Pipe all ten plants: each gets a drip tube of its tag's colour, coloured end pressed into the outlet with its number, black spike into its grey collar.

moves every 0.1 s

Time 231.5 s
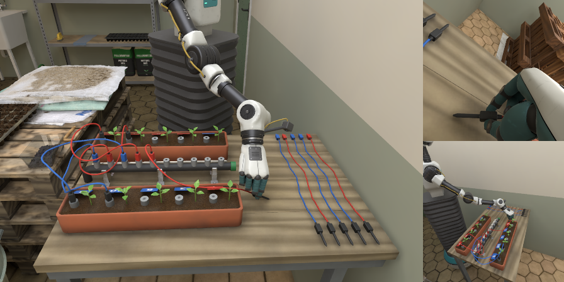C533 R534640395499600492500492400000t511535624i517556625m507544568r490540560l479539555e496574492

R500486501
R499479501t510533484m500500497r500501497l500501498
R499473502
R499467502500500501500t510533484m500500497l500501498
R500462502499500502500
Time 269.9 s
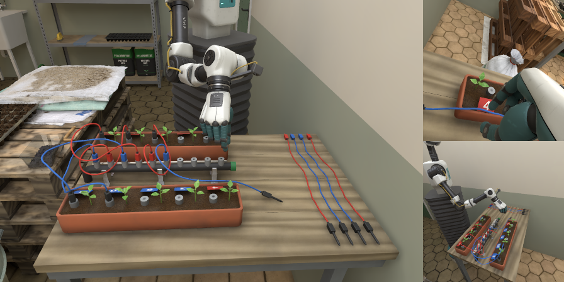C533 R511607408516598495474499403009t515529625i515564626m506543574r490540566l478539560e476587502

hold
hold
hold
hold
hold
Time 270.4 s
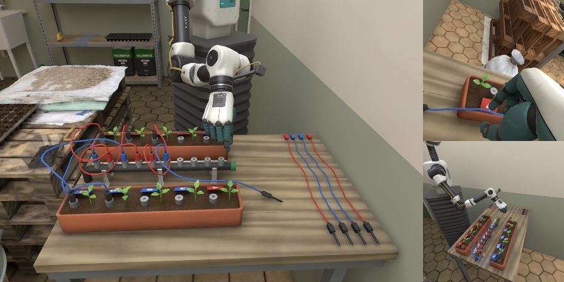C533 R514607408516599495475499403009t515529625i515564626m506543574r490540566l478539560e478587502

hold
R505498499
R512498496499499499500
R521498491499497498500
R527500487499497497500
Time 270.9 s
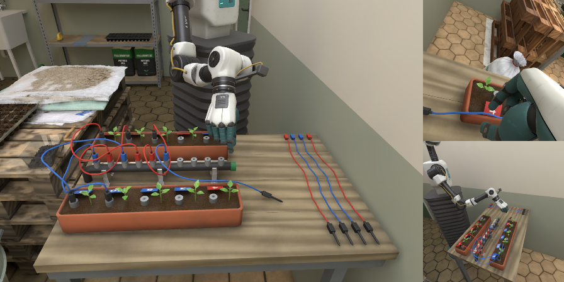C533 R517607405518598495476499403009t515529625i515564626m506543574r490540566l478539560e482586501

R533505485499496496500
R536512485498496496500
R533521488499497497500
R526529492500497498500
R518534497
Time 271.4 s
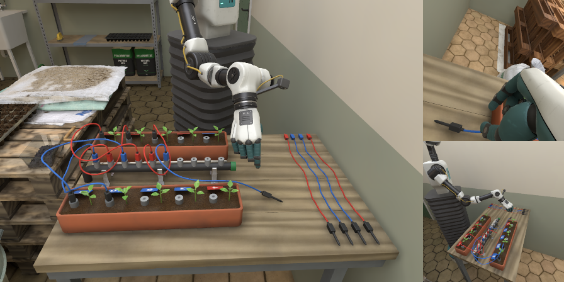C533 R534615398523597495482500402009t515529625i515564626m506543574r490540566l478539560e495581498

R511533500
R506525502500500500500
R503515502500499500500
R501506501
hold
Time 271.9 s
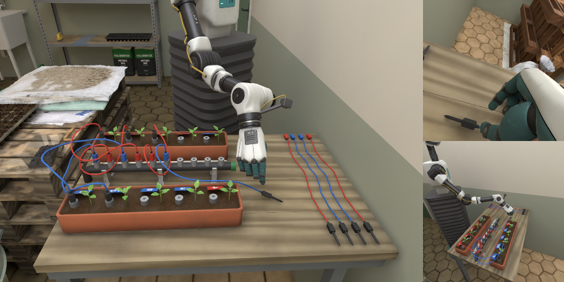C533 R537628398524597496484500401009t515529625i515564626m506543574r490540566l478539560e497581498

hold
R500498502
hold
R501501502501501500500
R502503501
R502504501501501500500
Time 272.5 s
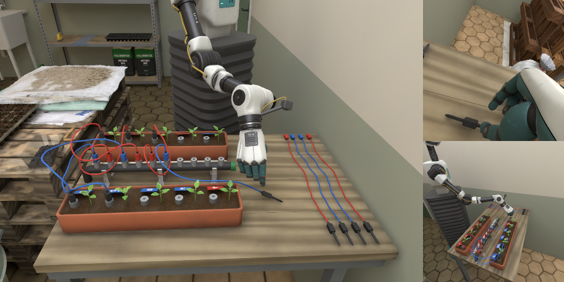C533 R538629398524597497483501401009t515529625i515564626m506543574r490540566l478539560e498580498

R501504501501501500500
R501503501501501499500
R502504501
R502504501501501500500
R502504502502501500500
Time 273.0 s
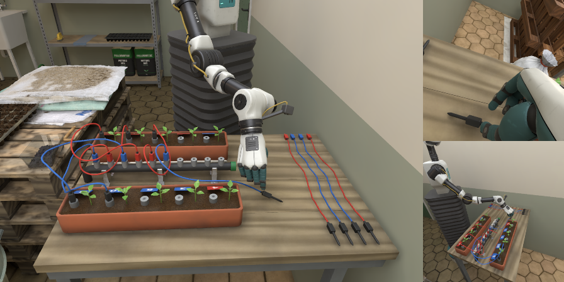C533 R538632398524597499481503402009t515529625i515564626m506543574r490540566l478539560e499579497

R501503501
R501504501501501499500
R501504501501501500500
R502504501501501500500
R502503501501501500500
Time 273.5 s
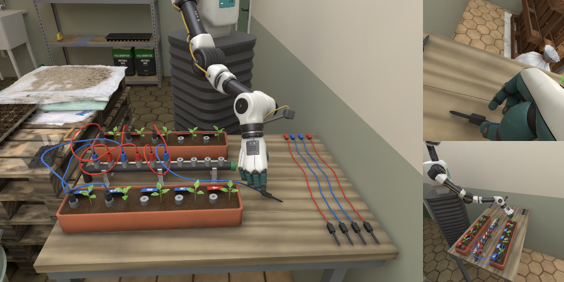C533 R539635398525597501480506402009t515529625i515564626m506543574r490540566l478539560e501578496

R502503502502501499500
R501503502
R501504501
R501504501501501500500
R502504501
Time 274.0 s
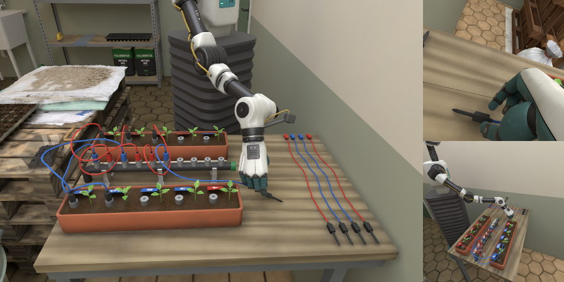C533 R540638398526597503478509403009t515529625i515564626m506543574r490540566l478539560e502576495

R502503501501501500500
R501504501
R501504502
R502504502501500500500
R502503502
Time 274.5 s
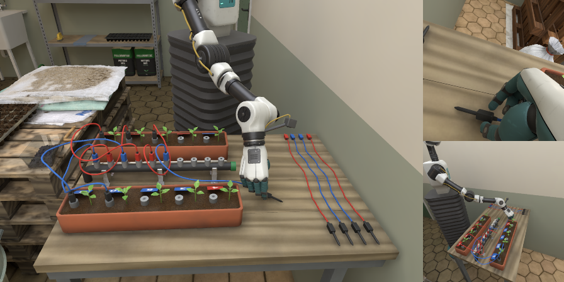C533 R541641398526597504478510403009t515529625i515564626m506543574r490540566l478539560e504574493

R502503501
R501504502
R501501502
hold
hold
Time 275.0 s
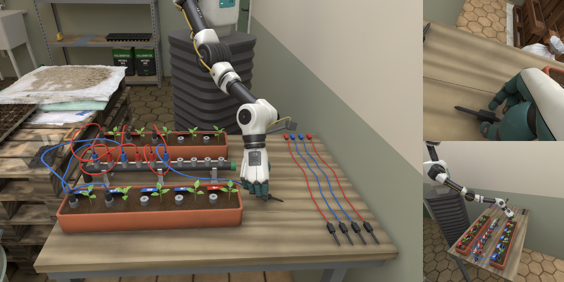C533 R541643398526597504478510403009t515529625i515564626m506543574r490540566l478539560e505572493

hold
hold
hold
R501498503
hold
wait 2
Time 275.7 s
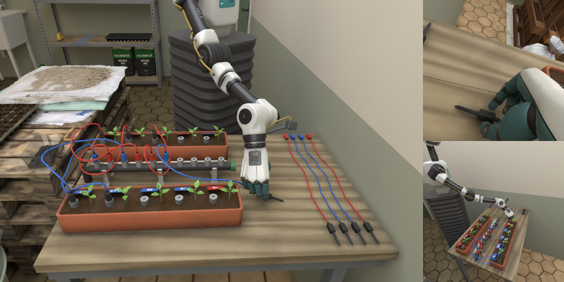C533 R541643398526597504478510403009t515529625i515564626m506543574r490540566l478539560e505573493

R500499501
R500501502
R500503502
R501503502
hold
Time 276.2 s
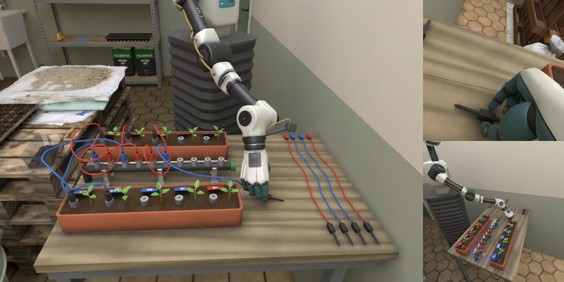C533 R541645399525597505478510403009t515529625i515564626m506543574r490540566l478539560e506572492

hold
hold
Rt500506500i500494500
hold
Rt500506500i501493500
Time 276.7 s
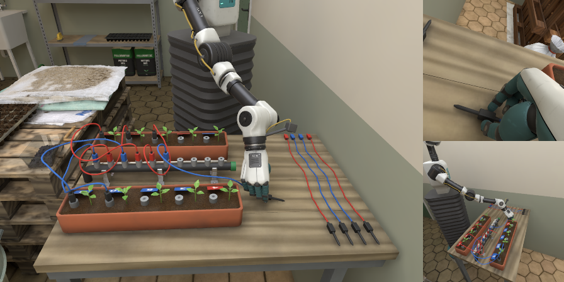C533 R542645399526597504478510403004t515533625i515560626m506543574r490540566l478539560e506572492

Ri501495500
Rt501514496i502486495m500500499r500500499l501500499
Rt503527489i505473488m500500497r500500497l501500497
Rt504537483i507465481
Rt505536483m500500497r500500497l501500497
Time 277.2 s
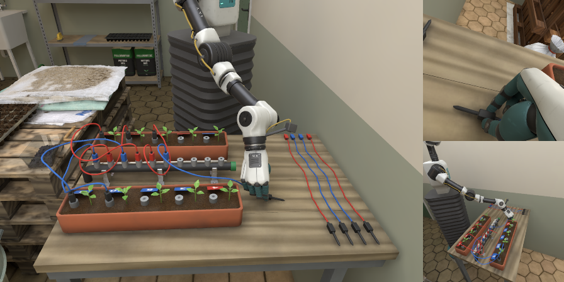C533 R542645399526597504478510403000t514535625i516557626m506543572r490540564l479539558e506572492

Rm500500497r500500497l501500497
Rm500500497
R500495501m500500497r500500497l500500498
R500490501m500500497r500500497l500500498
R500483502
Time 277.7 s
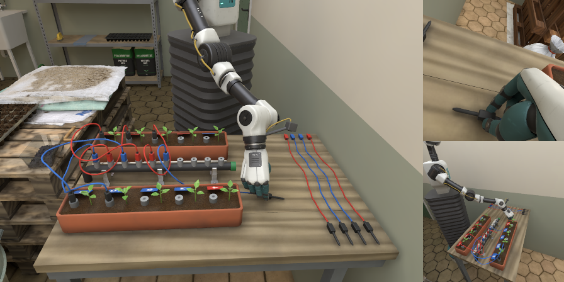C533 R542643398526597505478510403000t513535625i516556626m506544568r490540560l479539554e506572493

R500472502500500501500m500500497r500501498l500501498
R499462501500499503500
R499454500500499505500m500500497
R498450500500498508500m500501498r499501499l500501499
R494450499500497510500
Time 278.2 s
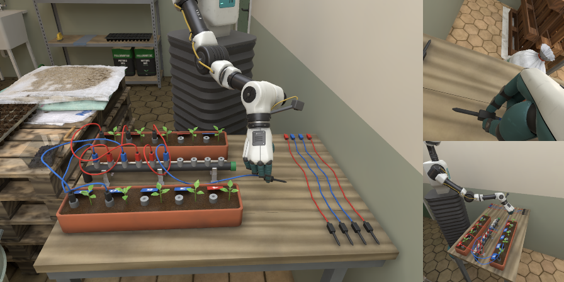C533 R541625398519598505479509403000t513535625i516556626m506544564r490541558l479540552e504575494

R487453498500497512500
R476459496499497514500m500501499r500501499l500501499
R468463495498496517500
R462467494498495519500
R459471493498495521500r500502499
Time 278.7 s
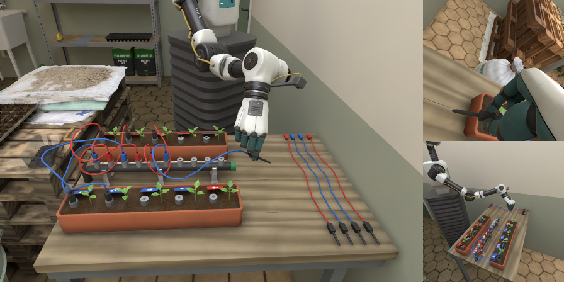C533 R527605395492600503484501401001t513535625i516556626m506545563r490542556l478542551e503572491

R456475492498495522500
R454481492498495522500
R453486492498495523500
R452490492499495523500
R452493492499495523500
